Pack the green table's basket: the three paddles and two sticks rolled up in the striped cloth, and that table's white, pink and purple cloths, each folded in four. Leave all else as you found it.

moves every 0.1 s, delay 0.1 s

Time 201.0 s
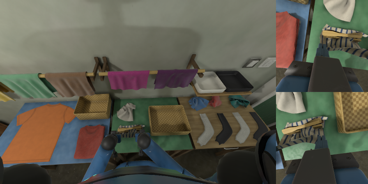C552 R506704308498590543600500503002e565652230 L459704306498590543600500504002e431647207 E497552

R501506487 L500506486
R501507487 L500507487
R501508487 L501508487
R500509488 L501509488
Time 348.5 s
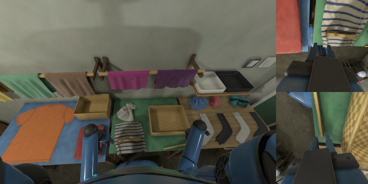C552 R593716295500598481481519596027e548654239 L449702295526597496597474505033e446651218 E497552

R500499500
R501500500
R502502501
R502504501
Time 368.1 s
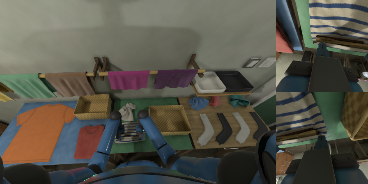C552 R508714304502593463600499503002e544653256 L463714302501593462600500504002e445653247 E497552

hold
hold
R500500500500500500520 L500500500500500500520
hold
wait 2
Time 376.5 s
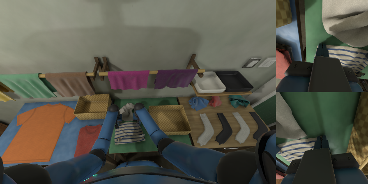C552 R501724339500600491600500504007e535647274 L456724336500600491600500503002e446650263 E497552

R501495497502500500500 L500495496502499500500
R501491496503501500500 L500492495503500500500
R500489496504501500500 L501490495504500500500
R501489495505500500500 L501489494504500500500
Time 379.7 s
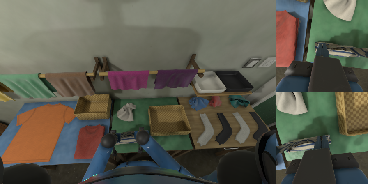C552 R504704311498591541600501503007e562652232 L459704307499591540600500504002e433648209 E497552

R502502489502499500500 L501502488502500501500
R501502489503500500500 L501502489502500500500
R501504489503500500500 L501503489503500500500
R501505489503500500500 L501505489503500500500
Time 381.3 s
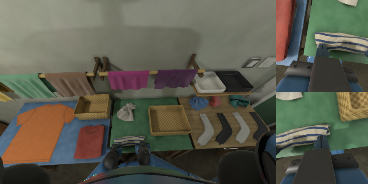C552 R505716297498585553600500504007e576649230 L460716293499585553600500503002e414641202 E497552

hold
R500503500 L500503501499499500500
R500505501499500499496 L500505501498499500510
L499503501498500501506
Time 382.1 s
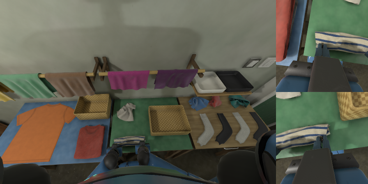C552 R506718297498586551600500503017e575649230 L460718293497586551600501504008e416641202 E497552

hold
L500500500
R500500500500500500508 L500500500500500500507
hold
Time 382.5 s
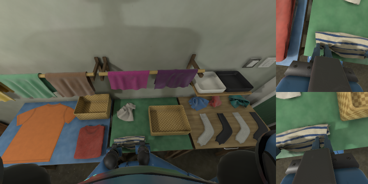C552 R506718297498586552600500503024e575649230 L459718293497586551600501504023e416641202 E497552

R501500500
hold
hold
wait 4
R501493498497498499503 L499494498498501498503
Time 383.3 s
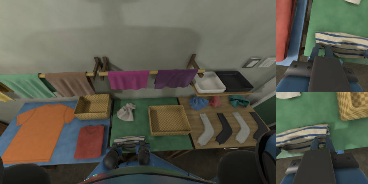C552 R506718297498586552600500503026e575649230 L459718293497586551600501504024e416641202 E497552

R503487497494496498504 L498487497495501497504
R504485497493495497500 L496485497493501496500
R503485498492494497507 L496486498492502496505
R502487499492493496500 L495488499492502496500
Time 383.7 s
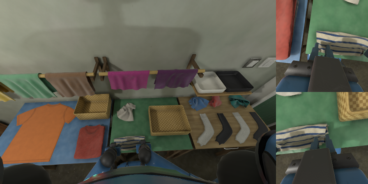C552 R507713296498589545600498509026e575649228 L458713292502589545600497503028e421641197 E497552

R502490501492492496504 L495490501492502495500
R502492503493490496500 L494491502493502495500
R501493503493488495504 L493491503493502495500
R501493503493487495500 L492492502493502495500
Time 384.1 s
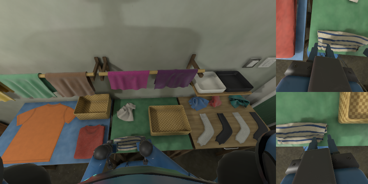C552 R508708296498594534597494522037e571650227 L456708292509593534599490500029e433642195 E497552

R501493504493487496504 L492492503493501494500
R501494504494487496500 L492493503493501494500
R501495504494487496503 L492494504494501495500
R501496504494488497500 L492495503494501496500
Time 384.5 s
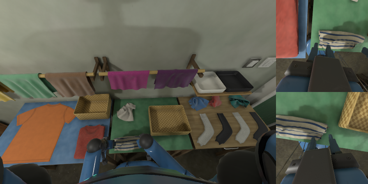C552 R508705298499597523590491542045e566651228 L452705293519595524598481499029e445645200 E497552

R500496503495490498500 L493495503495501496500
R500497502496491498500 L494496502496501497500
R501497502497493498500 L496497501497500498500
L498498501498500499500
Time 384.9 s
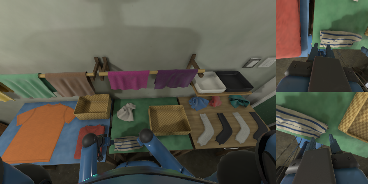C552 R509704299499599515582492557048e562652230 L449703294525596516597475499029e449647206 E497552

R500499500500499500503
hold
hold
hold
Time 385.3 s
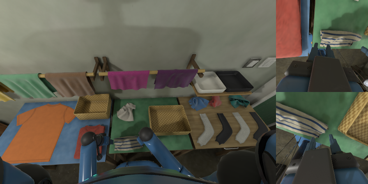C552 R509703299499599514579492560048e561652231 L449702295526596515597474500029e449648208 E497552

hold
hold
hold
R496500500499496499500
R492501501499491498505
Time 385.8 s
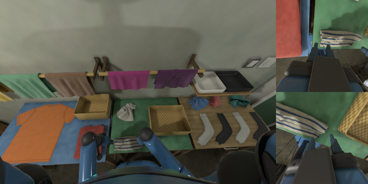C552 R509703299499599514580492560051e561652231 L449702295525596515597474500029e449648208 E497552

R489501502499488498500
R488501501498486499505
R487500501497485499500
R486500502498484498504
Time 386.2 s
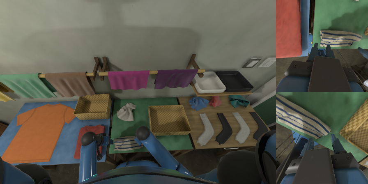C552 R504704300499599512568492573061e559653234 L449702295525596515597474500029e449648208 E497552

R485501502498482498500
R485501502497482498504
R484501502497482498500
R484502502498482499503
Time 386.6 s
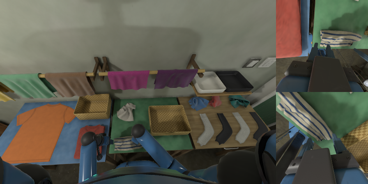C552 R498704301500600508546493589069e554654240 L449702295525596515597474500029e449648208 E497552

R484502502498482499500
R484503502497483499503
R483508502497483500500
R481513502498482500500
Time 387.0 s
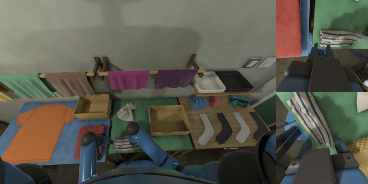C552 R491706302500600504519496598075e548654245 L449702295525596515597474500029e449648208 E497552

R483516502498484500500
R486515502498488500500
R492509501499493500500
hold
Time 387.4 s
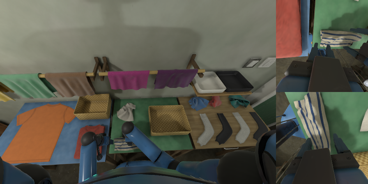C552 R483712303500600500496500600075e543653250 L449702295525596515597474500029e449648208 E497552

hold
hold
R500500500
R499502500
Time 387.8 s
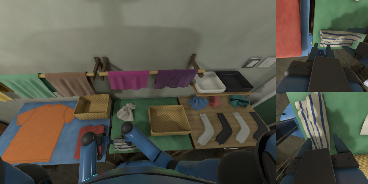C552 R483713303500600500493500600075e543653250 L449702295525596515597474500029e449648208 E497552

R499505500
R500505500
R500505500
R501505500
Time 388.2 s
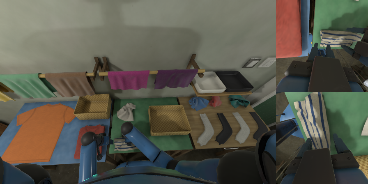C552 R482715303500600500494500600075e543653250 L449702295526596515597474500029e449648208 E497552

R500505500
R500506500
R500505500
R500505500
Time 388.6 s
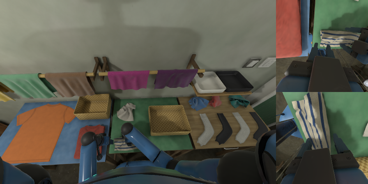C552 R482717303500600500494500600075e542653250 L449702295525596515597474500029e449648208 E497552

R500506500
R500505500
R500505499
R500505499
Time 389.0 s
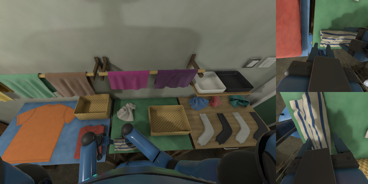C552 R483720303500600500494500600075e542653251 L449702295525596515597474500029e449648208 E497552

R500505500
R500505500
R500505500
R500504500
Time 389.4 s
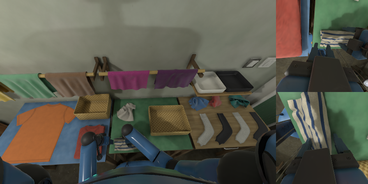C552 R482722303500600500494500600075e542653251 L449702295525596515597474500029e449648208 E497552

hold
R500500500
hold
R500500500500500500497
R500500500500500500497
hold
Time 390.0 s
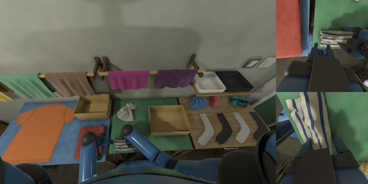C552 R482723303500600500494500600075e542653251 L449702295525596515597474500029e449648208 E497552

R500500500500500500497
R500500500500500500497
hold
R500499500500500500497
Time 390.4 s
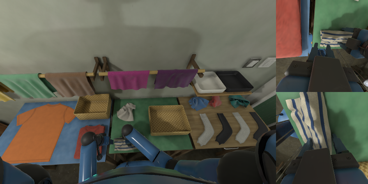C552 R482723303500600500494500600069e542653251 L449702295525596515597474500029e449648208 E497552

hold
R500500500500500500497
hold
R500500500500500500497
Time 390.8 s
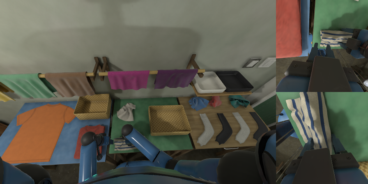C552 R482723303500600500494500600063e542653251 L449702295525596515597474500029e449648208 E497552

hold
R500499500500500500497
hold
hold
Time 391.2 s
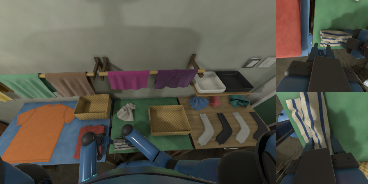C552 R482723303500600500494500600057e542653251 L449702295525596515597474500029e449648208 E497552

R500500499500500500497
R500500499500500500497
R500500500500500500497
hold
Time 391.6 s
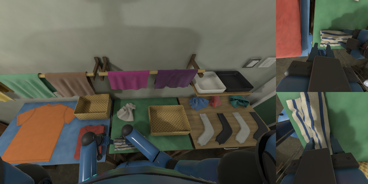C552 R482723303500600500494500600051e542653251 L449702295525596515597474500029e449648208 E497552

hold
hold
R500500500500500500497
R500500500500500500497
R500500500500500500497
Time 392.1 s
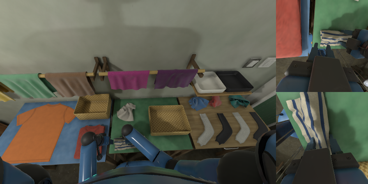C552 R482723303500600500494500600048e542653251 L449702295525596515597474500029e449648208 E497552

hold
hold
hold
R500499500500500500497
R500499500500500500497
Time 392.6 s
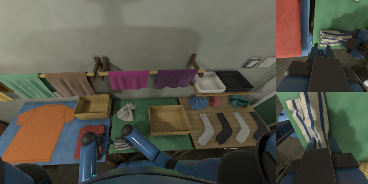C552 R482723303500600500494500600042e542653251 L449702295525596515597474500029e449648208 E497552

R500500500500500500497
hold
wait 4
R500500500500500500497
R500500500500500500497
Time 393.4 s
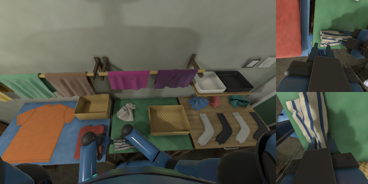C552 R482723303500600500494500600039e542653251 L449702295525596515597474500029e449648208 E497552

hold
R501500499500500500497
hold
R500500500
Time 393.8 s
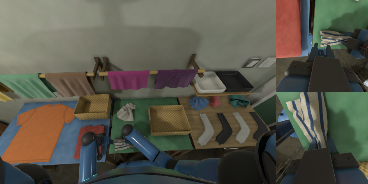C552 R483723303500600500494500600034e542653251 L449702295525596515597474500029e449648208 E497552

hold
hold
hold
R500499500500500500497
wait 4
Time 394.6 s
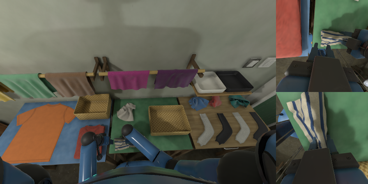C552 R482723303500600500494500600032e542653251 L449702295525596515597474500029e449648208 E497552

hold
R500500500500500501497
hold
R500500500500500500497
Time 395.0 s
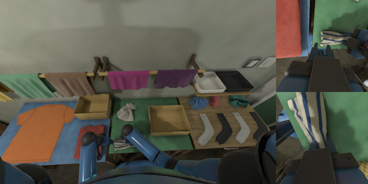C552 R483723303500600500494500600031e542653251 L449702295525596515597474500029e449648208 E497552

R500500500500500500497
R500499499500500500497
R500500499500500500497
R500500500500500500497
hold
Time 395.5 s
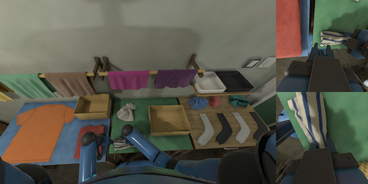C552 R483723303500600500494500600030e542653251 L449702295525596515597474500029e449648208 E497552

R500499500500500500497
R500500500500500500497
R500500500500500500497
R500499500500500500497
R500499500500499500497
R500498500500499500497
R500496501500500500497
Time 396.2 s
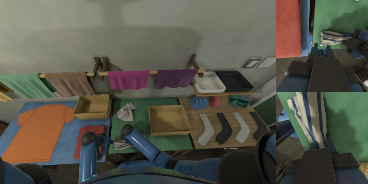C552 R483723303500600500493500600030e542653251 L449702295525596515597474500029e449648208 E497552

R500493501
R500491501
R500490501
R500489501
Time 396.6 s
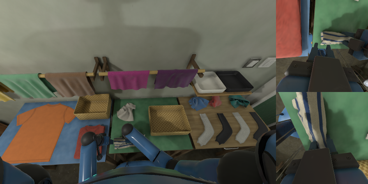C552 R483720303500600500493500600030e542653251 L449702295525596515597474500029e449648208 E497552

R501488501
R502487502
R502487502500501500500
R502488502
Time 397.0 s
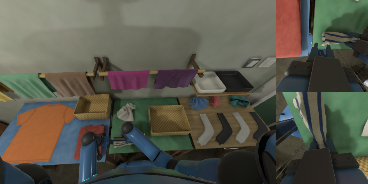C552 R483716304500600500493500600030e542653251 L449702295525596515597474500029e449648208 E497552

R502490502500501499500
R501493502
hold
hold
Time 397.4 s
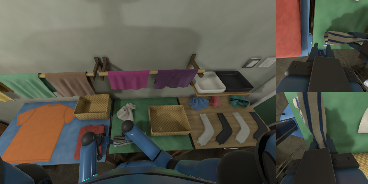C552 R484711305501600500494500600030e542653251 L449702295525596515597474500029e449648208 E497552

hold
hold
hold
hold
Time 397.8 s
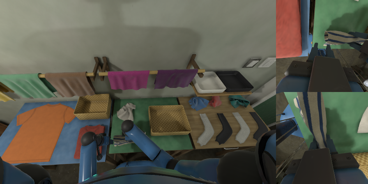C552 R484711305501600500494500600030e542653251 L449702295525596515597474500029e449648208 E497552

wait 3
R501491501
R502481503500501501500
R503475505
R504474506500501500500
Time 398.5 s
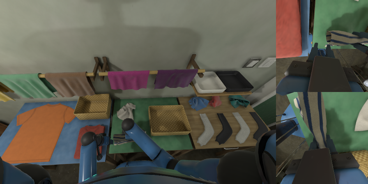C552 R484705306500600500495500600030e542653251 L449702295526596515597474500029e449648208 E497552

R504477506
R505481506500501500500
R508487507
R511493508
